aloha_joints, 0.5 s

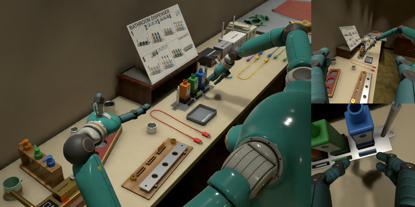R joints 98 92 -116 81 -68 25 -77, 556 -567 75, 50 -3 -86, -20 -98 -9, 52, tips 0 -35 145, 12 34 147, -12 34 146. L joints 31 62 26 110 -48 71 -125, 427 258 422, 28 -96 -7, -96 -29 5, 126, tips 0 75 145, 12 -74 147, -12 -74 147. Torso joints 450. Base. Camera -149 883 969, 49 -68 -54, -81 -59 0
[0.550, 1.076, 0.462, 1.912, -0.833, 1.232, -2.187, 1.00, 0.000, 0.075, 0.145, 0.012, -0.074, 0.147, -0.012, -0.074, 0.147, 1.709, 1.608, -2.031, 1.409, -1.192, 0.434, -1.339, 0.41, 0.000, -0.035, 0.145, 0.012, 0.034, 0.147, -0.012, 0.034, 0.146, 0.450, 0.000, 0.000, 0.000]

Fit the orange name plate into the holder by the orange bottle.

[0.546, 1.072, 0.457, 1.910, -0.836, 1.233, -2.190, 1.00, 0.000, 0.075, 0.145, 0.012, -0.074, 0.147, -0.012, -0.074, 0.147, 1.955, 1.572, -2.072, 1.732, -1.613, 0.662, -0.750, 0.41, 0.000, -0.035, 0.145, 0.012, 0.033, 0.147, -0.012, 0.034, 0.147, 0.451, 0.000, 0.000, 0.000]
